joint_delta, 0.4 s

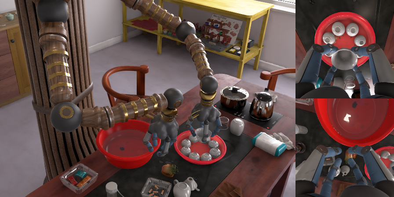R joints 57 53 -98 105 62 -100 8, 549 -220 152, -21 2 -98, 72 68 -14, 37, tips 0 -28 179, 28 0 179, 0 28 179, -28 0 179. L joints 25 61 -98 80 62 -78 83, 686 41 94, 0 1 -100, -92 -38 0, 66, tips 0 40 178, 41 0 178, 0 -45 178, -43 0 179. Torso joints 480. Base. Camera 965 -1289 1108, -34 78 -52, 91 41 2

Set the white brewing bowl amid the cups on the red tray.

R641534467589485506449499i500500500m500500500r500500500 L493497503500500500506485t500491497i487499495m500514495r515501495 B500500500
